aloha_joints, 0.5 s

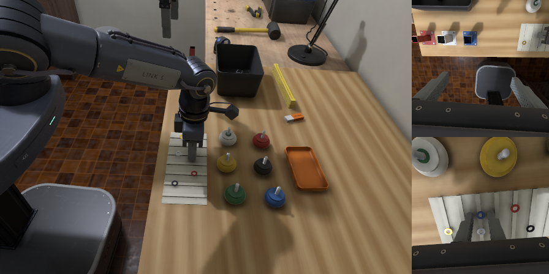R joints -17 65 6 61 -28 64 30, 588 -12 21, 0 0 -100, 8 -100 0, 25. L joints -11 23 -3 77 -19 83 11, 498 223 253, 0 0 -100, 0 -100 0, 110. Torso joints 506. Camera 626 -492 551, -1 71 -70, 100 7 7
[-0.196, 0.409, -0.055, 1.349, -0.327, 1.443, 0.198, 1.00, -0.289, 1.132, 0.112, 1.064, -0.483, 1.124, 0.517, 0.23, 0.506]

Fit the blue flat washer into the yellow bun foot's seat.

[-0.196, 0.409, -0.055, 1.349, -0.327, 1.443, 0.198, 1.00, -0.283, 1.134, 0.111, 1.079, -0.485, 1.096, 0.519, 0.20, 0.506]
